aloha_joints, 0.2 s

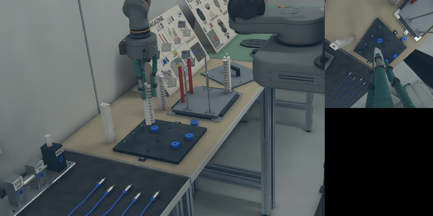R joints -10 -9 36 119 -7 29 19, 528 134 173, 1 0 -100, -14 -99 0, 26. Torso joints 936. Base. Camera -254 1369 841, 46 -77 -45, -88 -46 -10
[-0.172, -0.157, 0.626, 2.071, -0.130, 0.504, 0.339, 0.21, 0.936, 0.000, 0.000, 0.000]

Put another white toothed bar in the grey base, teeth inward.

[-0.088, -0.194, 0.481, 2.172, -0.145, 0.569, 0.080, 0.00, 0.936, 0.000, 0.000, 0.000]
